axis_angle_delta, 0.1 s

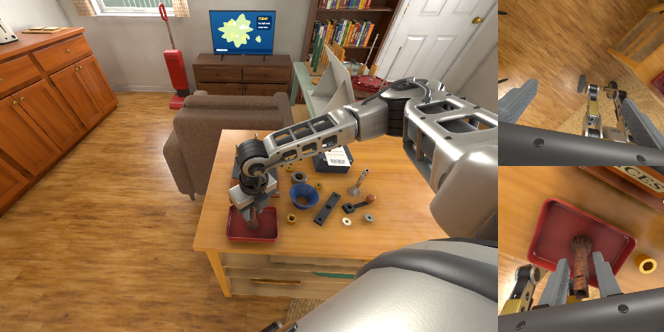R 359 -171 75, 0 0 -100, 15 -99 0, 32. L 417 288 426, 0 0 -100, 0 -100 0, 110. Base. Head -27 46. Camera 112 -36 548, 62 -31 -72, -45 -89 0

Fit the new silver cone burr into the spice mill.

right position: 0.0 0.0 1.4; rotation: -0.20 -0.94 -0.26 0.1
left position: 0.0 0.0 0.0
base: 0.0 0.0 0.0
